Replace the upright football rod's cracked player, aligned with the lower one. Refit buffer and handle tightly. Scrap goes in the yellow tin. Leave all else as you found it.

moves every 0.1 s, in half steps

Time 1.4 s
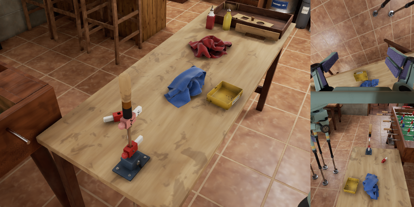C540 R644620414500600500419500441120e675600340

R500500500500500500460
R492500499500498500460e498490495
R478500495500496500460e493472486
R454498486500494500460
R427496478500490500461
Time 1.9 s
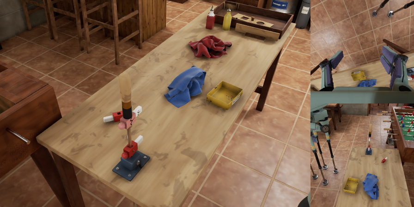C540 R637620412500600500421500439096e674597339

R404496474500486500500
R394496472500484500500
R385494468499484502500
R385496468499484502500
R383496467499482502500e475494561
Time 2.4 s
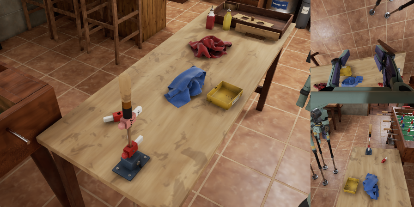C540 R609619405501600500430501428070e671594346

R385496468499482502500e468498571
R387496468499484502500e462500579
R387496468499484502500e454492578
R387496468499484502500e444490580
R384496469499482502500e432498592
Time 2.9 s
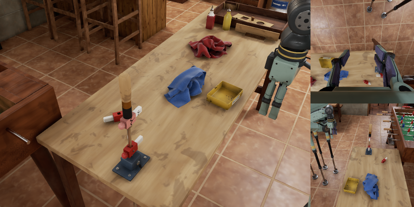C540 R580618397501600500442501419070e660591365

R382498469499482502500e421498592
R385498468499484502500e414494584
R383498467499484502500
R383496467499482502500e400482566
R384498469499482502500
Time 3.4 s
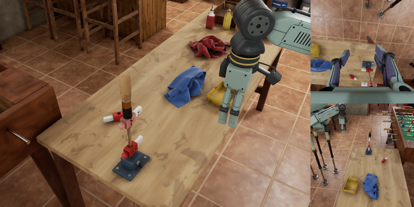C540 R554617389501600500453500412070e638588386

R384500469499484502500
R394500472499486502500
R409498474501486503500e406496532
R431498482501490503500e422512531
R457500489501494503500
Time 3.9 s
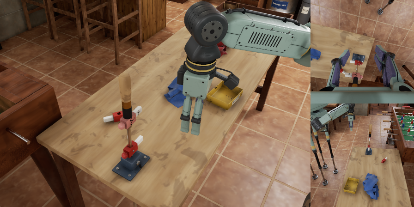C540 R527617382501600500465500406070e613585395

R476500494499496502500
R490498498
R496500500
hold
hold
hold
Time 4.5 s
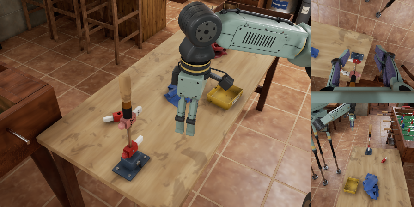C540 R525617382500600500467500406070e609586397

B505501500
B517504500
B533507500
B547509500
B554511500
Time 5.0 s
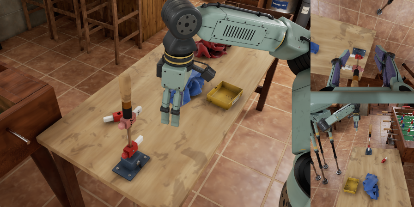C540 R514617392500600500467500406070e601586404

B552511500
B544509499
B528505500
B512502500
hold
